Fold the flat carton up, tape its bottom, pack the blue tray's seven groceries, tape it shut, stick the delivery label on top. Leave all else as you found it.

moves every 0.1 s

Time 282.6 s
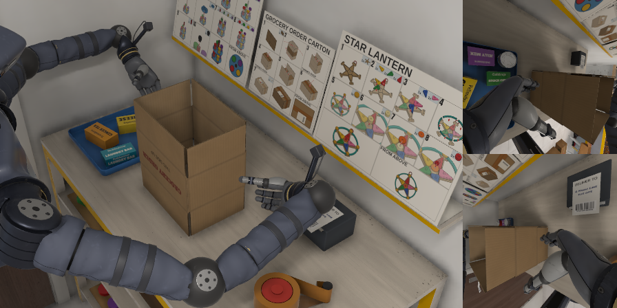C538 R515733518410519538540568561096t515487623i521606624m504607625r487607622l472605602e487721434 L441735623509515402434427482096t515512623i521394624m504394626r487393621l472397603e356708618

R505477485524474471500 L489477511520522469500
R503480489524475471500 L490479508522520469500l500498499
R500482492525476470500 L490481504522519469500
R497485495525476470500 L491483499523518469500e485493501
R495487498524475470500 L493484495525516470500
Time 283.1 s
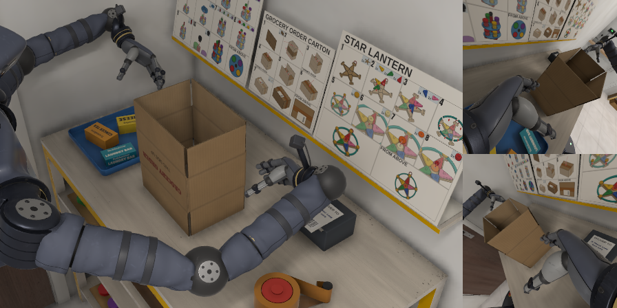C538 R516725513419557514525511596096t515487623i521606624m504607625r487607622l472605602e489717437 L436726626495554416402482494096t515512623i521394624m504394626r487393621l472395602e353706618

R493489501524476471500e501496503 L494486491526515470500
R490492504525477471500 L496490487527513470500
R487496508525477470500 L498494481529511471500
R485500513525477470500 L500497475530510473500
R482503517525477470500 L503501469531508475500
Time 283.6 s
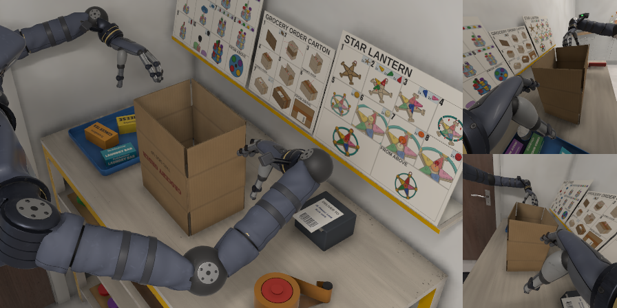C538 R511724518454587520474466590096t515487623i521606624m504607625r487607622l472605602e488719439 L436724618519587455407531521096t515512623i521394624m504394626r487393621l472395602e336701616

R482505518523479473500 L505504467529506478500
R485505516519484478500 L505505470524504482500
R490504511512489485500 L504504479517502488500
R496502505506495494500 L503502490508501494500
hold
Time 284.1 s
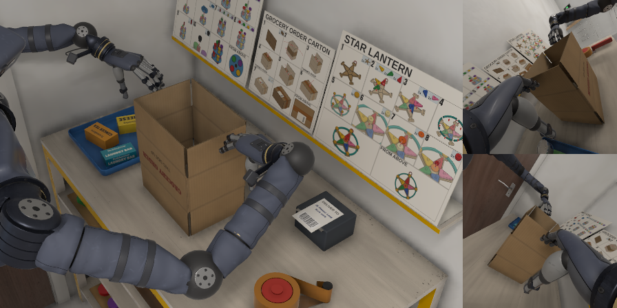C538 R506726524474591534445458572096t515487623i521606624m504607625r487607622l472605602e486724441 L438726608539591483418542538096t515512623i521394624m504394626r487393621l472395602e324693613

R501500500500500500500
R500500500
hold
R496500504500502500500 L504500495500501500500
R492500511500503500500e500501500 L511500489500503501500
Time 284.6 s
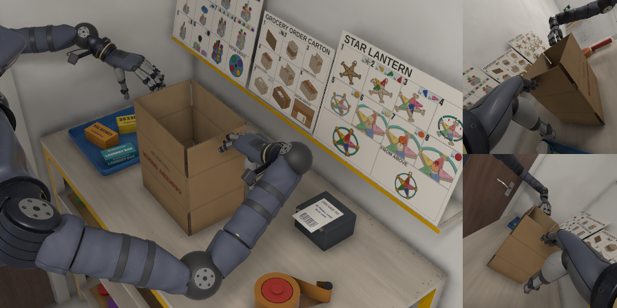C538 R505726525475591534446458573096t515487623i521606624m504607625r487607622l472605602e486725441 L440726606538591482418542539096t515512623i521394624m504394626r487393621l472395602e325694613

R485502521497503499500 L519502482501508503500
R480504529495502497500 L525504477502513505500
R477513533493501495500 L529514477504517507500e553528510
R478526532491500493500 L530526478507521509500e560526507
R485538523487500491500m500502500 L524537488511524512500
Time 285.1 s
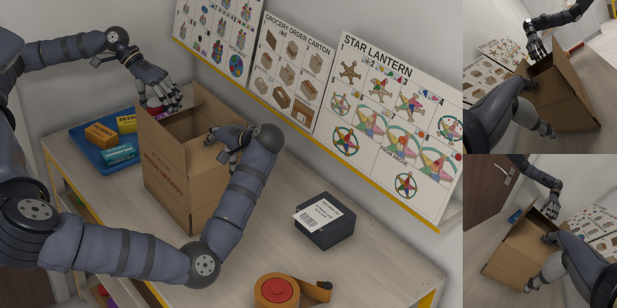C538 R495733540484596524445472578096t515487623i522606624m504605625r487607622l472605602e485725448 L452733595522596481430529565096t515512623i521394624m504394625r487393621l472395602e347708617

R494544510483500488500m500502500 L516544500515524515500
R504539495481500487500 L504539511518518516500
R511528484481500487500 L492529518518509515500
R513517481486500490500 L487518519514503511500m500503501
R511510484492500494500i499497501m499496501 L488511516509500507500
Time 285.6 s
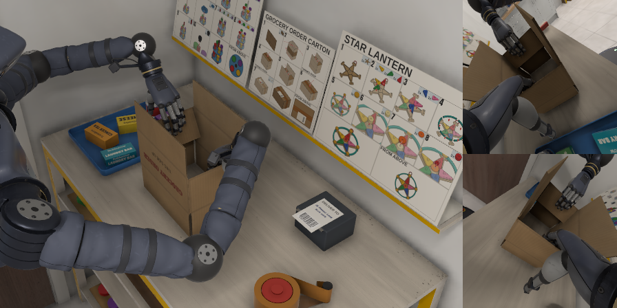C538 R499748535504600496442506581096t515487623i521608623m504610625r487608621l472605602e486723450 L451748603497600504443495582096t515512623i521392623m504391625r487392621l472395602e364711617

R508505490496500497500 L492506510i500503501m500504501
Ri499496501m500496501 Li500504502m500504501r500501501
R498498505502501503500i500495502m500495501 L502500498497500498500i500506502m500505501l500501501
R491492515508501507500i500494502 L509494487492499494500
R488475517515500511500m500495501l500499501 L510477482486494489500i500505502m501505501r500501500
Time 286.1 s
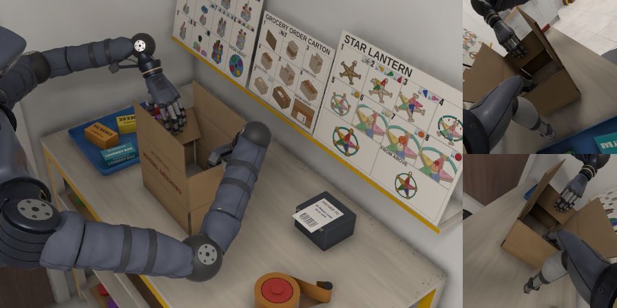C538 R497746538499600501442498582096t515488623i521605624m504606625r487607622l472605602e485723451 L453746600501600498442502581096t515512623i521398625m504395626r488393622l472396602e364711617

R491457512520500514500i500496501e499501497 L504458484481487485500e474495503
R490444504517501510500m500499500 L500444491484484487500m500499500
R484439498510501502500i500502499m500502499 L501439499491484492500i500497499m500497499
R475440498504501494500i500503499 L509440504497486498500i500497499
R467444500499501489500 L518444506501488502500i500497499
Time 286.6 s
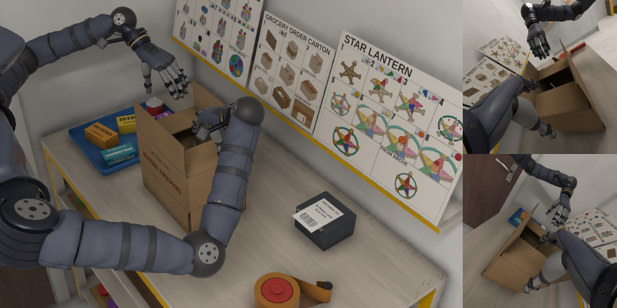C538 R487716540495598521443480580096t515487623i521605624m504605625r487607622l472604602e487719450 L457716597519597484424525560096t515512623i521396625m504394625r488394622l472396602e357706618

R454457502497502485500i500502500m500501500 L527457507503489505500
R442474503496502483500 L533473509503489505500
R435488503496502483500 L536487510503488505500e537485496
R432496504497502484500 L538496511504488505500e535486494
R441513503498502486500 L533512510504490504500
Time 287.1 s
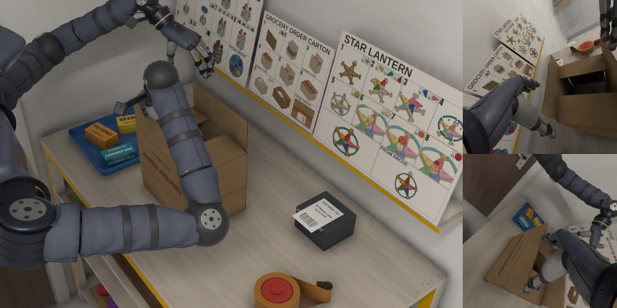C538 R459706541523596515444501583096t515487623i521606624m504606625r487607622l472604602e489706458 L473706602512599492412514545096t515512623i521394624m504394625r488394622l472396602e377697617

R456532502498501490500 L525530507503492503500
R476541501498500495500 L515538504502495502500
R491539500 L506536501
R499526500500500500500 L501524499
R500510499
